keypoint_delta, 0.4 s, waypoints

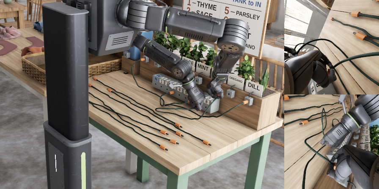R 359 702 1616, 45 89 4, -57 25 78, 0, tips 13 33 90, 15 46 92, 5 38 52, -9 37 47, -19 35 42. L 271 777 1669, 11 89 44, -66 -26 71, 0, tips 14 -33 90, 16 -46 91, 6 -38 52, -9 -36 47, -18 -35 43. Base. Camera 826, 2 39 92, 100 -4 0

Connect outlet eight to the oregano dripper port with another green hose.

R520504518499500505497500503t505522484i505480483m500500500r501499500l500500501 L517520515507502497505502495t505480486i505519485m500500500r500501500l500500500 B501500500
